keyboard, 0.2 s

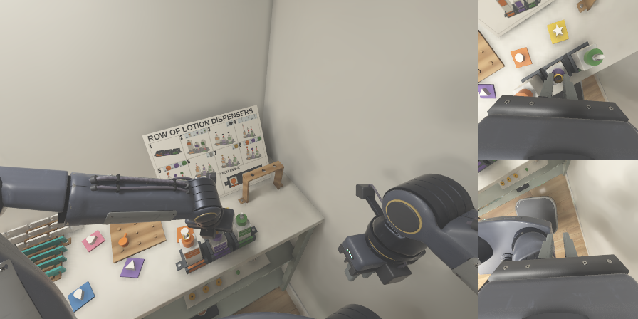R 231 457 159, 0 100 0, 99 0 17, 20. L -67 573 316, 3 97 26, 99 0 -12, 18. Base. Camera 697, 0 69 72, 100 0 0

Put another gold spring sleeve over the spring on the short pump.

L> f3 x4
